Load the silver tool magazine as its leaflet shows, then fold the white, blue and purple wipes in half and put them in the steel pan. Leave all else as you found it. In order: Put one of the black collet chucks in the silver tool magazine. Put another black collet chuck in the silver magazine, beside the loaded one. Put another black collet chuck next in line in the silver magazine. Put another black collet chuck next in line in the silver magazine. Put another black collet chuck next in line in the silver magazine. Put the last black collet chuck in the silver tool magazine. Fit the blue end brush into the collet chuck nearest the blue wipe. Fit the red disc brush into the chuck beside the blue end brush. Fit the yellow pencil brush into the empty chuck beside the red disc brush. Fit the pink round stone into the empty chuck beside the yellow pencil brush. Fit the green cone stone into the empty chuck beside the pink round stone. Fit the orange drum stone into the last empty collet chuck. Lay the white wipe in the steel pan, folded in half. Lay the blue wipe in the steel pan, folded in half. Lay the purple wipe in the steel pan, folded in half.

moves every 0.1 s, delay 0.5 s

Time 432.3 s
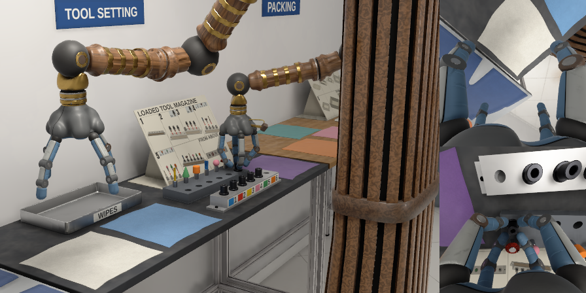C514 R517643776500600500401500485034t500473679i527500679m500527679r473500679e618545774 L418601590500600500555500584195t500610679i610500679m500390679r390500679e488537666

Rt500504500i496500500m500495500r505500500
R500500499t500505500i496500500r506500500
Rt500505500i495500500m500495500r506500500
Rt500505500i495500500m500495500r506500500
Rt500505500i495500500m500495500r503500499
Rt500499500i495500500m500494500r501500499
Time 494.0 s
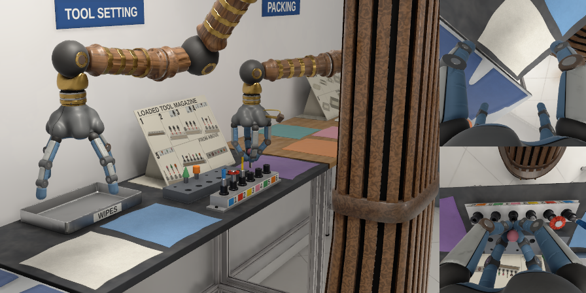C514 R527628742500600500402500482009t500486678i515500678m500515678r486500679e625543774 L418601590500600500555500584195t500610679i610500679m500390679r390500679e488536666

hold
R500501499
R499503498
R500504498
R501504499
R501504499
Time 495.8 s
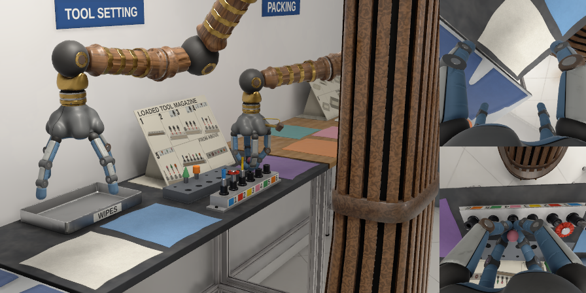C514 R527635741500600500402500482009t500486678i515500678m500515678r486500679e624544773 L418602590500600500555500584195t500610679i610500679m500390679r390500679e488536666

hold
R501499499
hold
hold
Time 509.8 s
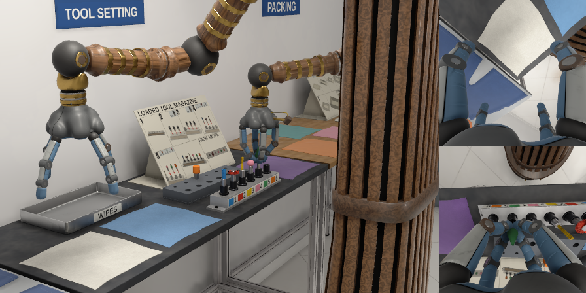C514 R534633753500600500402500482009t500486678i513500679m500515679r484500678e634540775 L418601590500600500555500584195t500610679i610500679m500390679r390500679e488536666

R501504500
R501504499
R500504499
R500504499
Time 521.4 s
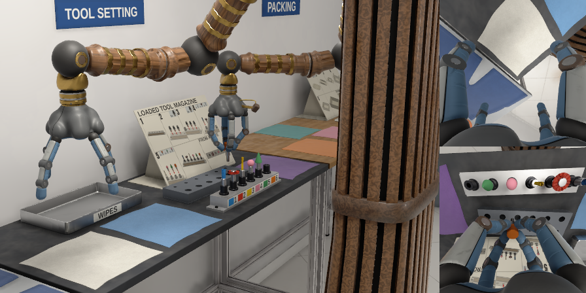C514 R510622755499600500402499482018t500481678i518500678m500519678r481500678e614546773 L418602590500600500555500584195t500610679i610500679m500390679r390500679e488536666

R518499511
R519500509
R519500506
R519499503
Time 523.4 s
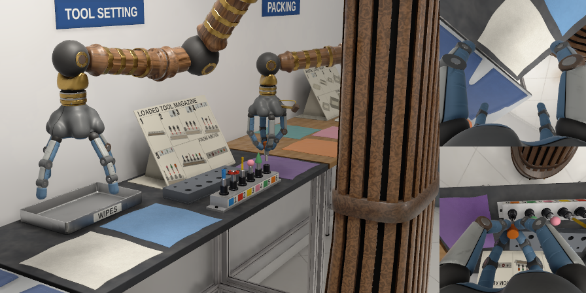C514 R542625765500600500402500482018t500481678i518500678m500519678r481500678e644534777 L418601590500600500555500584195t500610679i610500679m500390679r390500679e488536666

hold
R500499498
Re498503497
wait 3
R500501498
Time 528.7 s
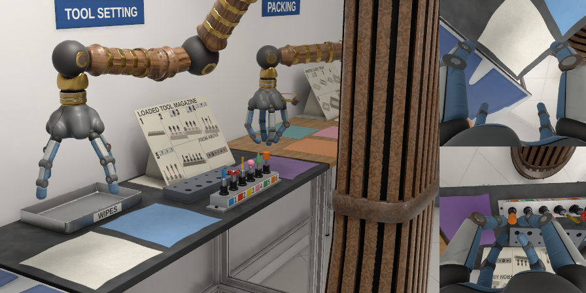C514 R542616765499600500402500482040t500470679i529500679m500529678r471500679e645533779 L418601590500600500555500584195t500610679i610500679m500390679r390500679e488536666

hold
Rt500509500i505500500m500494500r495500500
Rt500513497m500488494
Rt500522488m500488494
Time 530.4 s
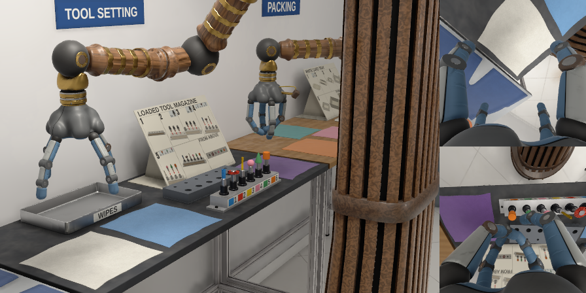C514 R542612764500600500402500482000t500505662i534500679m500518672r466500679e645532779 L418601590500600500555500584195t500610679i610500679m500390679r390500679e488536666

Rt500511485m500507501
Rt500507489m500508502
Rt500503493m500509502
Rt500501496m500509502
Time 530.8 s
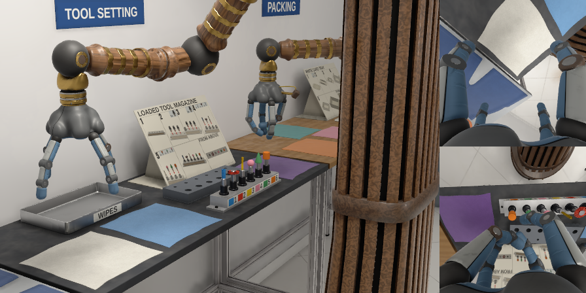C514 R542612764500600500402500482000t500521645i534500679m500523675r466500679e645532779 L418601590500600500555500584195t500610679i610500679m500390679r390500679e488536666

Rt500500496m500509501
Rt500500496m500509501
Rt500500496m500509501
hold
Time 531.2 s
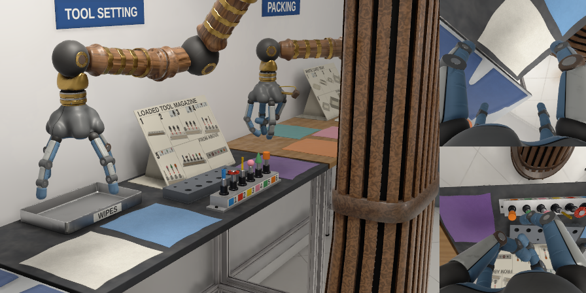C514 R542612764500600500402500482000t500533628i534500679m500531677r466500679e645532779 L418601590500600500555500584195t500610679i610500679m500390679r390500679e488536666

Rt500501500
Rm500495501
hold
Rm500488496
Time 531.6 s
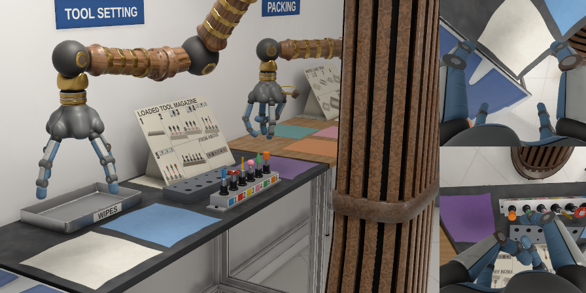C514 R542612764500600500402500482000t500534622i534500679m500542678r466500679e645532779 L418601590500600500555500584195t500610679i610500679m500390679r390500679e488536666

Rm500488496
Rm500488496
Rm500488495
Rt500500501m500488495
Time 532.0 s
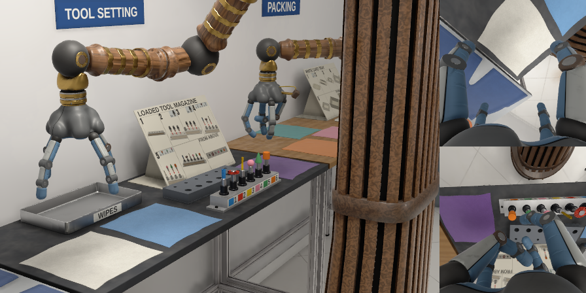C514 R542612764500600500402500482000t500534621i534500679m500544679r466500679e645532779 L418601590500600500555500584195t500610679i610500679m500390679r390500679e488536666

Rm500489494
Rm500489494
Rm500489493
Rm500490494
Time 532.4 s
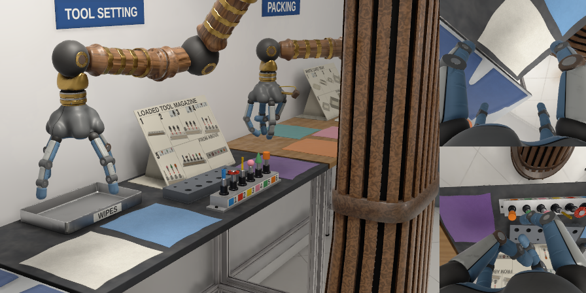C514 R542612764500600500402500482000t500535621i534500679m500529675r466500679e645532779 L418601590500600500555500584195t500610679i610500679m500390679r390500679e488536666

Rm500491495
Rt500500499m500492495
Rt500495510m500494500
Rt500489523m500511507
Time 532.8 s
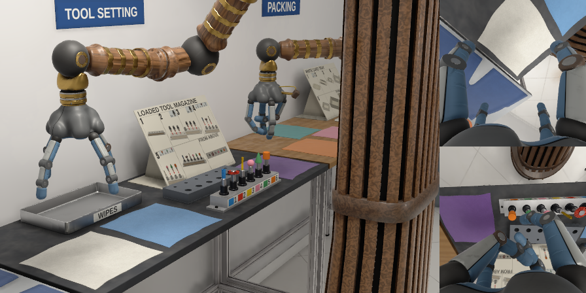C514 R542612764500600500402500482000t500535622i534500679m500515667r466500679e645532779 L418601590500600500555500584195t500610679i610500679m500390679r390500679e488536666

Rt500489523m500511507
Rt500492510m500511507
Rt500492506m500511506
Rt500491506m500511505
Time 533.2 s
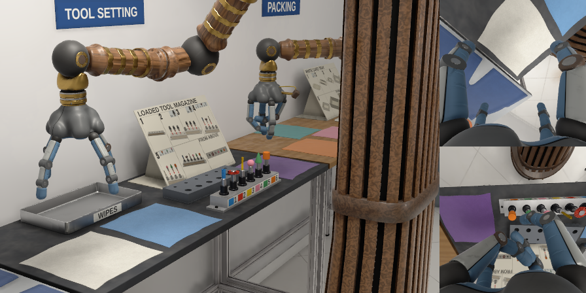C514 R542612764500600500402500482000t500535622i534500679m500506662r466500679e645532779 L418601590500600500555500584195t500610679i610500679m500390679r390500679e488536666

Rt500490511m500509503
Rt500489512m500509503
Rt500487511m500509502
Rt500487511m500509502
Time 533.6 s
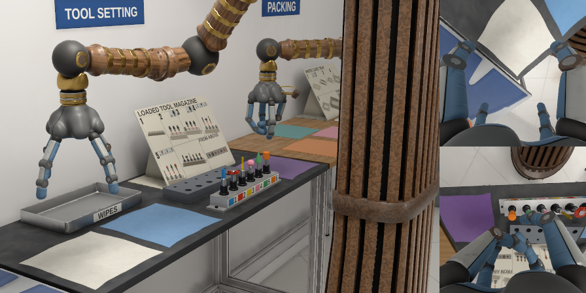C514 R542612764500600500402500482000t500523641i534500679m500520672r466500679e645532779 L418601590500600500555500584195t500610679i610500679m500390679r390500679e488536666

Rt500487509m500509502
Rt500490505m500509502
Rt500491503m500509501
Rt500505500m500509501
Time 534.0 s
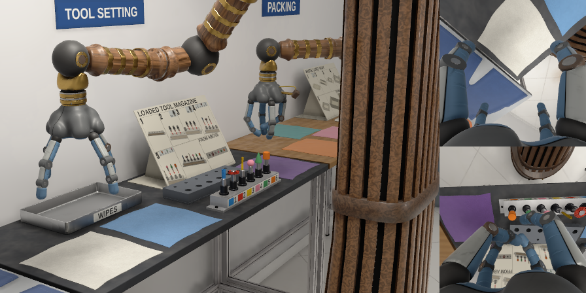C514 R542612764500600500402500482000t500511654i534500679m500530676r466500679e645532779 L418601590500600500555500584195t500610679i610500679m500390679r390500679e488536666

Rt500491503m500509501
Rm500509501
Rt500491503m500509500
Rt500491502m500508500
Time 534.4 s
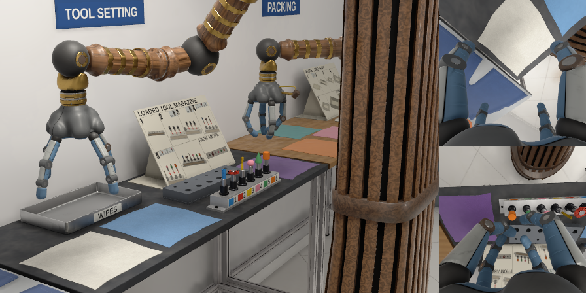C514 R542612764500600500402500482028t500494664i534500679m500542678r466500679e645532779 L418601590500600500555500584195t500610679i610500679m500390679r390500679e488536666

Rt500491502m500507500
Rt500491502
Rt500480509
Rt500482510
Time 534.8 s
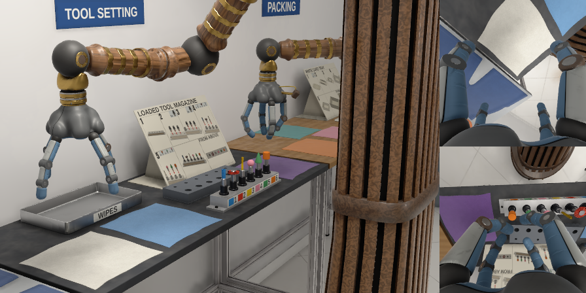C514 R542612764500600500402500482046t500487667i534500679m500553679r466500679e645532779 L418601590500600500555500584195t500610679i610500679m500390679r390500679e488536666

Rt500486507
hold
hold
Rm500495502
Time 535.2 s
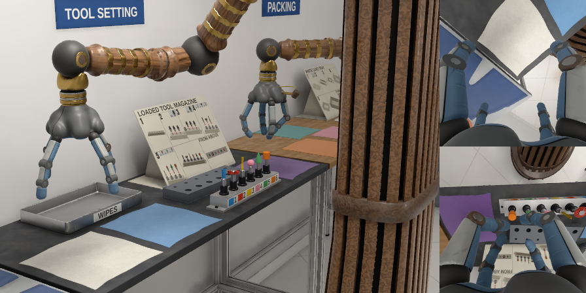C514 R542612764500600500402500482065t500474672i534500679m500559679r466500679e645532779 L418601590500600500555500584195t500610679i610500679m500390679r390500679e488536666

hold
Rm500487498
Rm500487497
Rm500487497
Rm500488496
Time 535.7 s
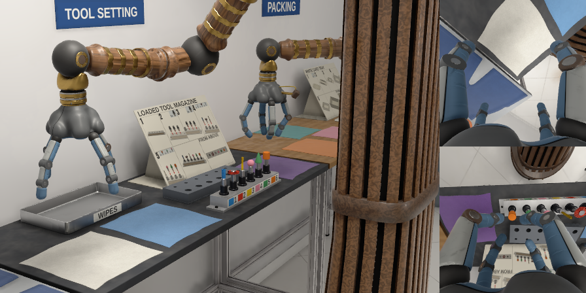C514 R542612764500600500402500482078t500461679i534500679m500559679r466500679e645532779 L418601590500600500555500584195t500610679i610500679m500390679r390500679e488536666

Rm500488496
Rm500488496
Rm500488495
Rm500488495
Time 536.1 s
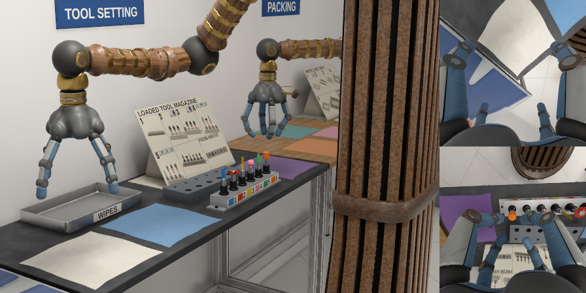C514 R542612764500600500402500482066t500461679i534500679m500546678r466500679e645532779 L418601590500600500555500584195t500610679i610500679m500390679r390500679e488536666

Rm500489494
Rm500489494
Rm500489494 Lt500500499i499500499m500501499r501500499
Rm500490493 Lt500486505i484500505m500516505r516500505
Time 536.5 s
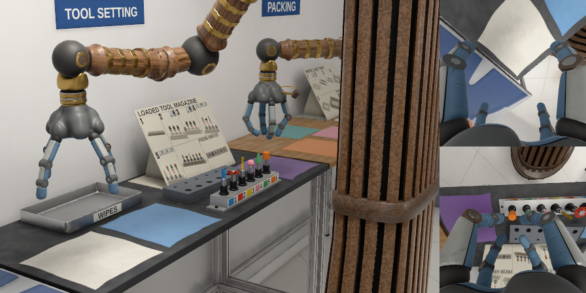C514 R542612764500600500402500482052t500461679i534500679m500532674r466500679e645532779 L418601590500600500555500584195t500610679i610500679m500390679r390500679e488536666

Rm500490493 Lt500475508i484500505m500516505r516500505
Rm500490493 Lt500475507i484500504m500516504r516500504
Rm500491492 Lt500474504i483500503m500517503r517500503
Rm500491492 Lt500475502i483500502m500517502r517500502
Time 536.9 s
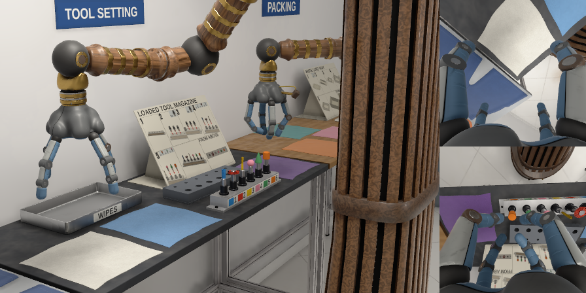C514 R542612764500600500402500482038t500461679i534500679m500519667r466500679e645532779 L418601590500600500555500584195t500610679i610500679m500390679r390500679e488536666

Rm500491492 Lt500479501i483500502m500517502r517500502
Rm500492491 Lt500484499i483500501m500517501r517500501
Rm500492491 Lt500490498i483500500m500517500r517500500
Rm500493491 Lt500491497i483500499m500517499r517500499
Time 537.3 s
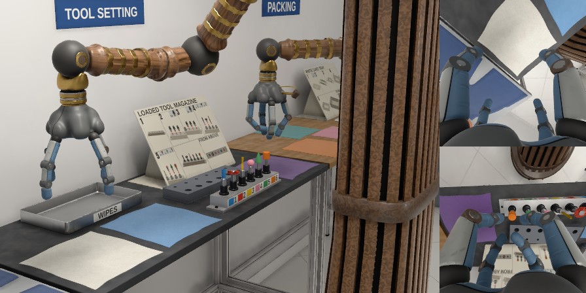C514 R542612764500600500402500482025t500461679i534500679m500505657r466500679e645532779 L418601590500600500555500584151t500581687i590500684m500410684r410500684e488536666

Rm500493491 Lt500490497i484500499m500516499r516500499
Rm500493491 Lt500489496i484500498m500516498r516500498
Rm500494490 Lt500490495i484500497m500516497r516500497
Rm500494490 Lt500492495i484500496m500516496r516500496
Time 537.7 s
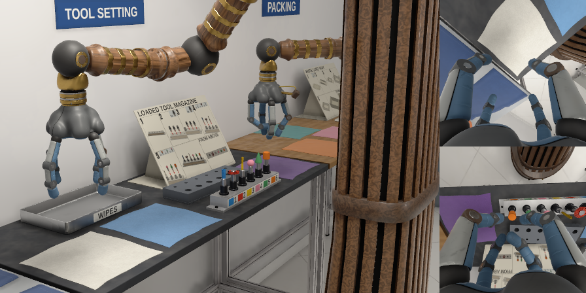C514 R542612764500600500402500482015t500461679i534500679m500495646r466500679e645532779 L418601590500600500555500584106t500557687i569500686m500431686r431500686e488536666

Rm500495490 Lt500496497i487500496m500516496r513500496
Rm500495490 Li491500497m500515495r509500497
Rm500495491 L501499498i495500498m500515494r505500498
Rm500496492 Lm500515494
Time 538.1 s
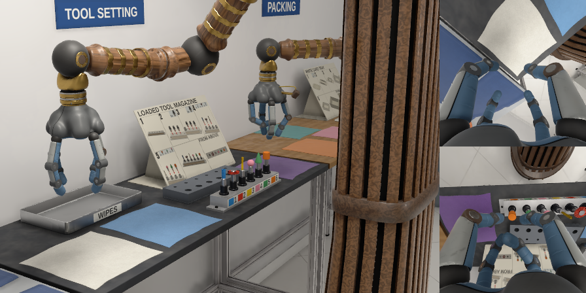C514 R542612764500600500402500482007t500461679i534500679m500488637r466500679e645532779 L418601590500600500555500584078t500546683i552500684m500448684r448500684e488536666

Rm500496493 Lm500514493
Rm500496493 L501500499m500514493
Rm500496494 Lm500513492
Lm500513491
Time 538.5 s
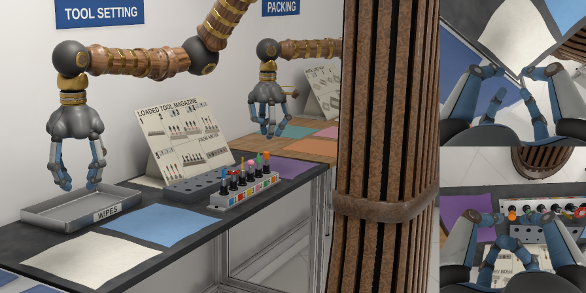C514 R542612764500600500402500482000t500461679i534500679m500481624r466500679e645532779 L418601590500600500555500584050t500540679i536500679m500470678r464500679e488536666

Lm500512491
L500500499500501500500m500512490
L500501500501502501500m500511490
L500502501501502501500m500511490
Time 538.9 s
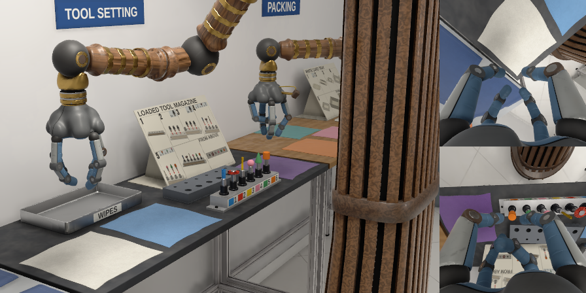C514 R542612764500600500402500482000t500461679i534500679m500476616r466500679e645532779 L418601590500600500555500584035t500540679i535500679m500485670r465500679e488536666

L500502501501503501500m500510489
L499501501501504501500m500510489
L499502502501504501500m500509488
L498503503501505501500m500508488
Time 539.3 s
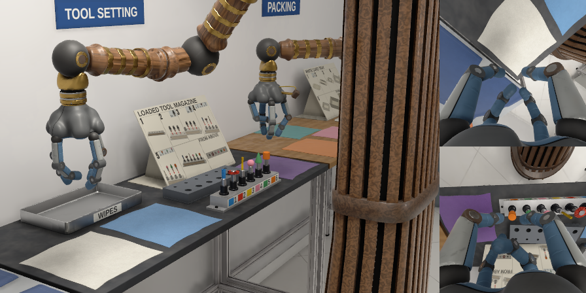C514 R542612764500600500402500482000t500461679i534500679m500474613r466500679e645532779 L418602590500600501556500583019t500540679i535500679m500501657r465500679e488537666

L498503503501506502500m500508488
L498503503501506502500m500507488
L498503504502507502500m500506487
L498504504502508502500m500506487e502501500
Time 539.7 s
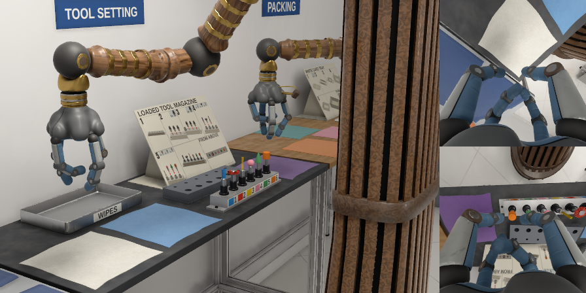C514 R542612764500600500402500482000t500461679i534500679m500474613r466500679e645532779 L417602591498600502560500580006t500540679i535500679m500514644r465500679e489538666

L498504505502508503500m500504489e503501501
L497504506502508503500m500502491e504502500
L498505505502509503500m500501493e505503499
L498505506502510503500m500500494
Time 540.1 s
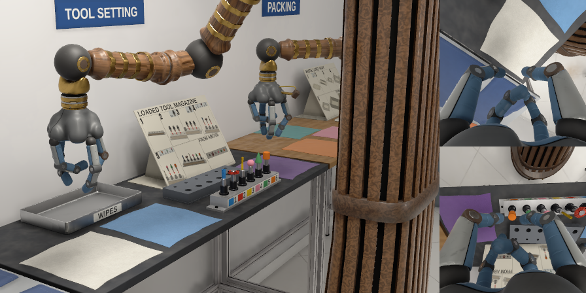C514 R542612764500600500402500482000t500461679i534500679m500474613r466500679e645532779 L416604593496600503567500575000t500540679i535500679m500521631r465500679e490539665

L497505506502511504500
L497505506502511504500m500500498
L497505507502512504500e505504499
L496504508502513505500e505503499
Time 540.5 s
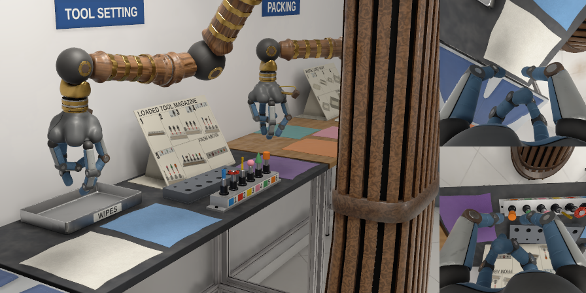C514 R542612764500600500402500482000t500461679i534500679m500474613r466500679e645532779 L414606596493600507576501565000t500540679i535500679m500526618r465500679e492540665

L496504508502513505500e506504498
L497505509502513505500e507505497
L497505509502514506500e508506497
L497505509502514506500e508505496
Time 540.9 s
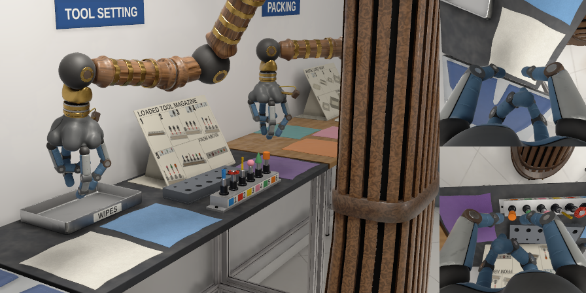C514 R542612764500600500402500482000t500461679i534500679m500474613r466500679e645532779 L413608600489599511587504549000t500540679i535500679m500526613r465500679e495542664

L497504509502514506500e507505496
L497504510502515507500e508506496
L497504511502516508500e508506495
L497504511502517508500e508506495
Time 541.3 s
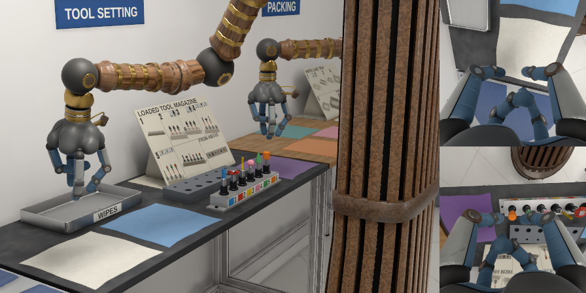C514 R542612764500600500402500482000t500461679i534500679m500474613r466500679e645532779 L411610604485598516594509533000t500540679i535500679m500526613r465500679e498544663

L497503510502517508500e508506494
L497503510502516509500e508506494
L497502511502517510500e509506494
L498502511501518510500e509506493
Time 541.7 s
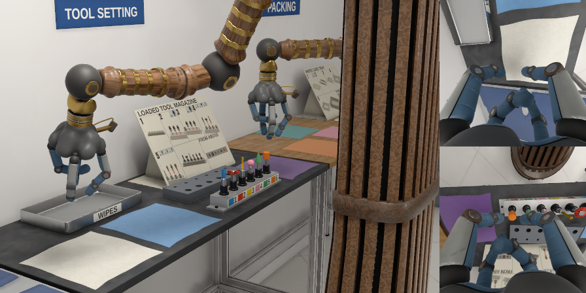C514 R542612764500600500402500482000t500461679i534500679m500474613r466500679e645532779 L409612610479595523598520509000t500540679i535500679m500526613r465500679e503547661

L498501511501518510500e509506493
L498500511501517511500e508506492
L498500510501518512500e509507492
L498499510501518512500e508506491
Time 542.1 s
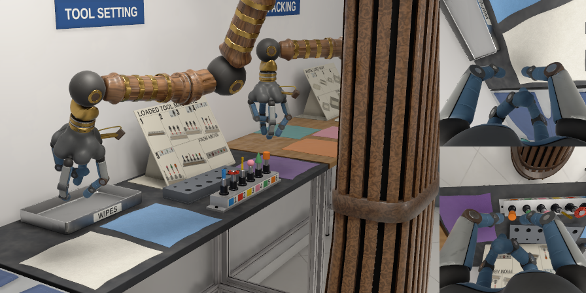C514 R542612764500600500402500482000t500461679i534500679m500474613r466500679e645532779 L407614615474592531594531487000t500540679i535500679m500526613r465500679e506549659

L499498510501518513500e509506491
L499497511501518514500e509506491
L499497511501518514500e509507490
L499496510500518515500e508506489
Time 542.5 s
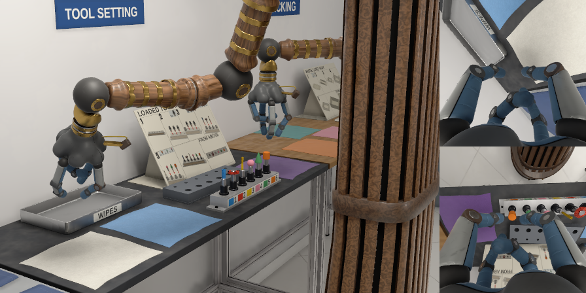C514 R542612764500600500402500482000t500461679i534500679m500474613r466500679e644532779 L406614621469586540579547460000t500540679i535500679m500526613r465500679e511553655

L499494509500518516500e508506489
L499493509500518517500e508506488
L499492510500518517500e508506487
L500491510499518518500e508506487
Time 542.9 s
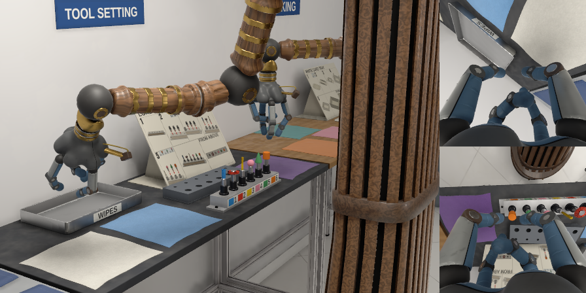C514 R542612764500600500402500482000t500461679i534500679m500474613r466500679e644532779 L405613627465579550554561442000t500540679i535500679m500526613r465500679e515556650

L499490510499518519500e507506486
L499488511499519520500e506506484
L497485516499520520500
L495486521498518516500
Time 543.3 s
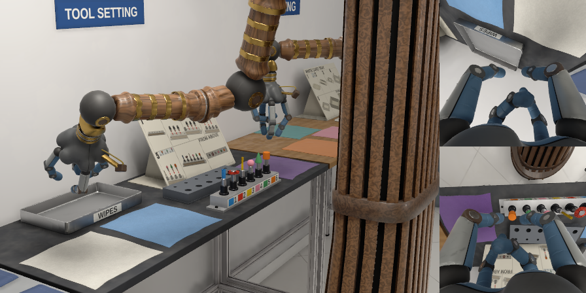C514 R542612764500600500402500482000t500461679i534500679m500474613r466500679e644532779 L404609632461570560519570431000t500540679i535500679m500526613r465500679e519558645

L494491522497513508500
L494497520497507500500
L494500517496502495500
L494501516495500493500e492499499
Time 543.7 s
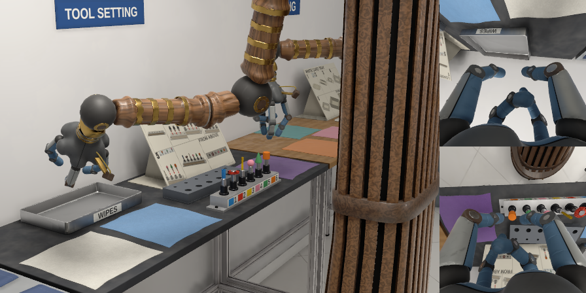C514 R542612764500600500402500482000t500461679i534500679m500474613r466500679e644532779 L404605637461561568483568429000t500540679i535500679m500526613r465500679e522560640

L495501515494499492500e492499497
R501499499 L496502513494498492500e493499498
L497502512493497493500e494499498
L497503511493497493500e494499498
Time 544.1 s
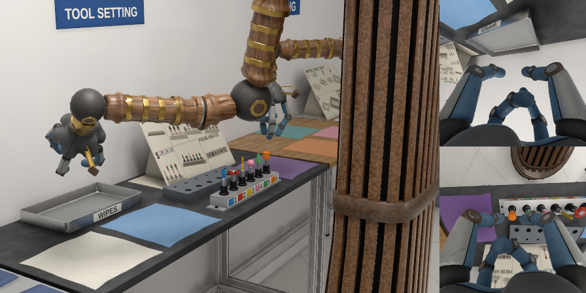C514 R542612764500600500402500482000t500461679i534500679m500474613r466500679e644532779 L401602648469563571466563430000t500540679i535500679m500526613r465500679e520562634

L497503511492497494500e493499498
L498503510492497494500e494499497
L499503510492497494500e494499497
L499503509491496495500e494500498
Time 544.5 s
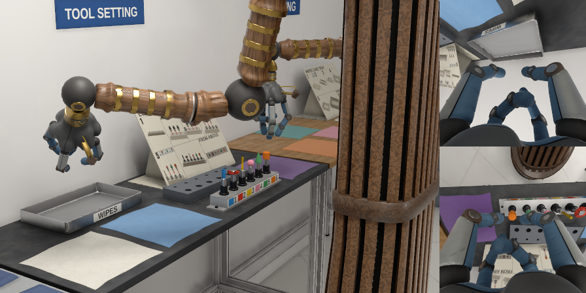C514 R542612764500600500402500482000t500461679i534500679m500474613r466500679e645532779 L399603654476573564475559423000t500540679i535500679m500526613r465500679e517562633

L500503508491496496500e495500498
L500503507491495496500e495499497
L500504506491495496500e495499497
L501504505490495497500e495499498
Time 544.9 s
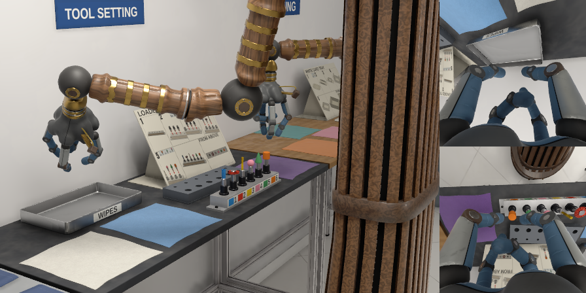C514 R542612765500600500402500482000t500461679i534500679m500474613r466500679e645532779 L398605659481582553484551415000t500540679i535500679m500526613r465500679e514561631

L502503505490495498500e496500498
L502503505490494499500e497500497
L502504504490494499500e497500497
L502503504491494500500e496499497
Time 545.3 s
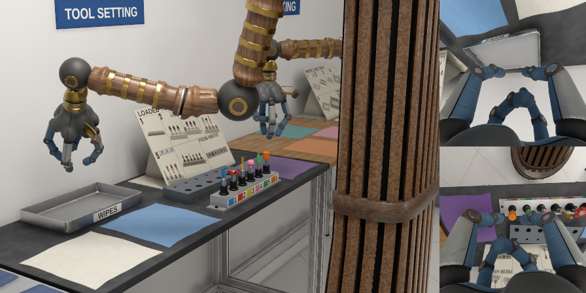C514 R542612765500600500402500482000t500461679i534500679m500474613r466500679e645532779 L398607662483590540493539408000t500540679i535500679m500526613r465500679e512561630

L503503504491494500500e497499497
L504503503490494501500e497500498
L503503503490494502500e498500498
L504502503491494503500e498500497
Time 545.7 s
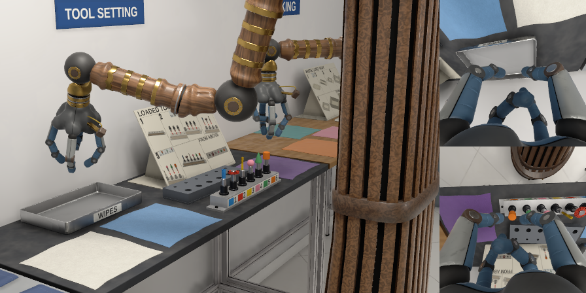C514 R542612765500600500402500482000t500461679i534500679m500474613r466500679e645532779 L398609664482596523502524403000t500540679i535500679m500526613r465500679e511561628

L505502503491494503500e499500497
L505502503491494504500e499500497
L505501503491494505500e499500497
L506501503492494505500e499500497
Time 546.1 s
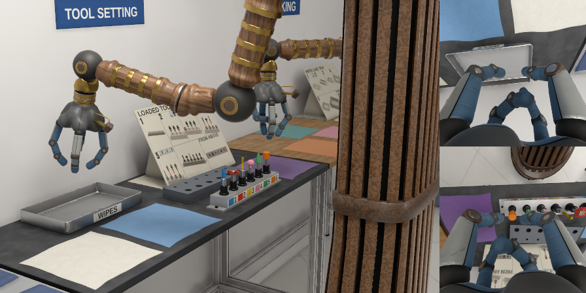C514 R542612764500600500402500482000t500461679i534500679m500474613r466500679e645532779 L399611665479598507511510401000t500540679i535500679m500526613r465500679e511561626

L506501504492494506500e500501497
L506501504493495507500e500501497
L507500504493495507500e501500497
L507500505494495508500e500500498
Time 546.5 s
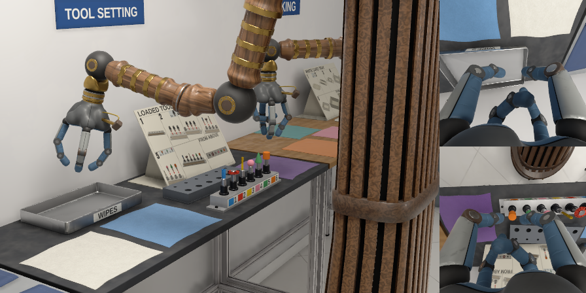C514 R542612765500600500402500482000t500461679i534500679m500474613r466500679e645532779 L401612667474596494519499402000t500540679i535500679m500526613r465500679e511562625

L508500506494495508500e501501497
L509499506494496509500e501501497
L509498506495496509500e502501497
L510499507496497509500e502501498
